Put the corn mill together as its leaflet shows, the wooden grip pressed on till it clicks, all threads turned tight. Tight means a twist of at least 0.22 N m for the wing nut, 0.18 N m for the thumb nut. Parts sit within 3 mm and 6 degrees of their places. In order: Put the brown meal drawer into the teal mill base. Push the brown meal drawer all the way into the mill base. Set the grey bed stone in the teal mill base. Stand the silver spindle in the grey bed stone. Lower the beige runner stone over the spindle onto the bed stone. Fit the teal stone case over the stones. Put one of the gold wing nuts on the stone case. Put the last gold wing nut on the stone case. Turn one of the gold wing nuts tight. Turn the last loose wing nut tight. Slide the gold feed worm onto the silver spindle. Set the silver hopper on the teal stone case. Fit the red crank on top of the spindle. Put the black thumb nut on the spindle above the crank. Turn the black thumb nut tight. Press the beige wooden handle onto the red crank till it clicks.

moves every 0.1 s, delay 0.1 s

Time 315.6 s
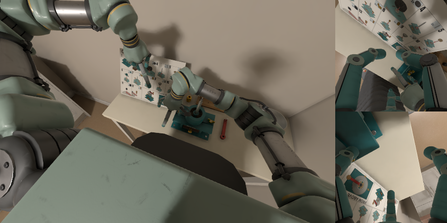C558 R502631325474597494406474479124t500430647i561535647m439535647e577587293 L474586362506595531566472570078t500519646i517490647m410448634e402527326

R496499504
R496499505t500500499
R495499506
R495499507t500502500
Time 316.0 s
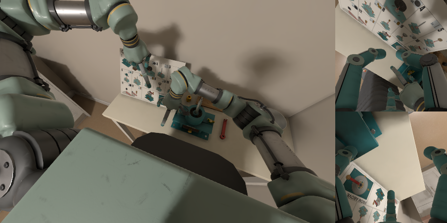C558 R501631326475597493405474480126t500427646i561535647m439535647e576587294 L474586362506595532566472570078t500519646i517490647m410448634e402527326

R495498509
R495498510t500505501
R495498512t500507502
R495498513t500508502
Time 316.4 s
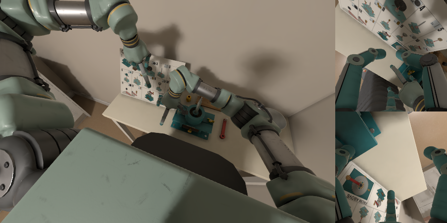C558 R500632327475597493405474483128t500424645i561535647m439535647e574586296 L474586362506595532566472570078t500519646i517490647m410448634e401528327

R495498514t500509502
R494498516t500511502
R493498517t500512503
R493498518t500513503
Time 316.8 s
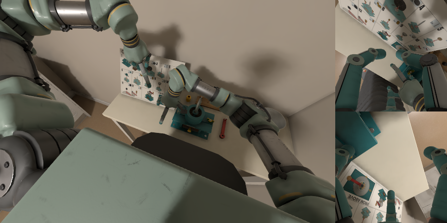C558 R499632329476597492404475486128t500424645i561535647m439535647e572586297 L474586363506595532566472570078t500519646i517490647m410448634e401528328

R499500501500500500500t500514503
Rt500516503
Rt500516503
Rt500514502
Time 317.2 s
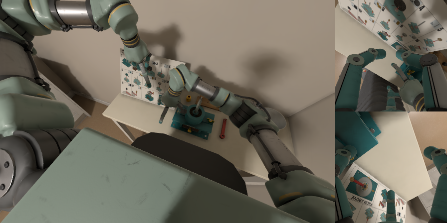C558 R500632328476597491403476491126t500427646i561535647m439535647e572586296 L474586363506595531566472570078t500519646i517490647m410448634e402528327

Rt500514502
Rt500515502
R497498499503495502500
R500498497504493503500
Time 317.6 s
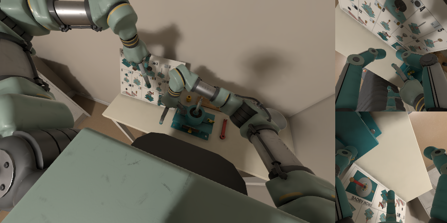C558 R500632328477597491404476489125t500428646i561535647m439535647e572586296 L473586362506595532566472570078t500519646i517490647m410448634e401528326

R502498494505490504500t500515502
R503498492506489504500
R502497491506489504500t500513501
R500498492505492503500
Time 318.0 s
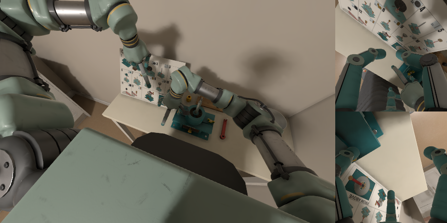C558 R502632325475597494406474479123t500432647i561535647m439535647e576587294 L474586362506595531566472570078t500519646i517490647m410448634e401528326

R499498494
Rt500507501
Rt500501501
Rt500494500
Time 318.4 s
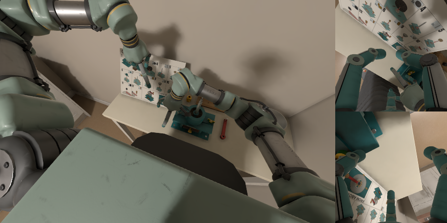C558 R502631324474596496407473475116t500442648i561535647m439535647e578587293 L474586362506595532566472570078t500519646i517490647m410448634e402527326

Rt500490499
Rt500489498
Rt500487498
R502494500t500487498
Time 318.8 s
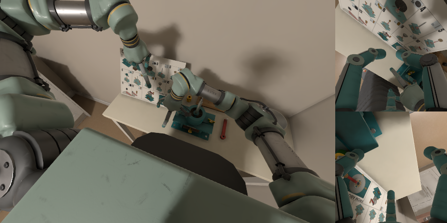C558 R502631324473596495407473475119t500438648i561535647m439535647e578587293 L474586362506595532566472570078t500519646i517490647m410448634e402527326

R503487501t500487497
R502481500t500491498
R501477499
R500480498t500502501
